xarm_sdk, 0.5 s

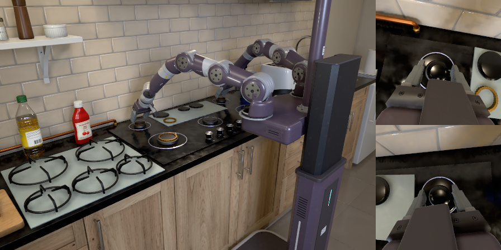R 703 -308 964, 53 5 -85, 10 -99 0, 67. L 708 333 964, 58 -2 -81, -4 -100 -1, 67. Base. Camera -582 1111 1523, 70 -61 -38, -66 -75 -2
right.set_servo_cartesian([702.7, -308.2, 963.5, 179.9, -32.0, 6.1])
right.set_gripper_position(605)
left.set_servo_cartesian([708.0, 333.5, 963.5, -179.5, -35.8, -2.9])
left.set_gripper_position(602)
base.move(0.0, 0.0, 0.0)

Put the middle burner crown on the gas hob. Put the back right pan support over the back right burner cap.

right.set_servo_cartesian([693.9, -231.6, 977.2, 180.3, -32.7, 12.0])
right.set_gripper_position(722)
left.set_servo_cartesian([665.5, 387.0, 989.2, -179.9, -33.8, -3.4])
left.set_gripper_position(285)
base.move(-0.1, 0.0, 0.0)
